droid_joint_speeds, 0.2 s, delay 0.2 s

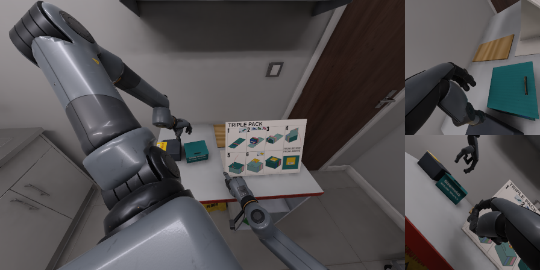R joints 53 17 -99 83 -50 -20 105, 385 256 50, 27 45 -85, 20 83 51, 0, tips 36 77 95, 29 110 120, 6 40 65, -13 37 59. L joints 25 133 -80 111 -120 -2 -123, 313 594 154, 2 12 -99, -94 -34 -6, 56, tips 17 -10 123, 27 -83 125, 6 -83 125, -13 -40 67. Torso joints 752. Base. Head 57 43. Camera 95 70 673, 40 61 -68, 84 -55 0

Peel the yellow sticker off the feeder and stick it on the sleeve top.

[-0.01, 0.01, 0.01, -0.01, -0.02, 0.02, 0.01, 1.00, 0.000, 0.000, 0.000, 0.000, 0.000, 0.000, 0.000, 0.000, 0.000, 0.000, 0.000, 0.000, -0.11, -0.21, -0.34, -0.56, -0.36, -1.04, -0.16, 0.41, 0.000, 0.000, 0.000, 0.000, 0.000, 0.000, 0.000, 0.000, 0.000, 0.000, 0.000, 0.000, 0.000, 0.000, 0.000, 0.00, 0.00, 0.00]
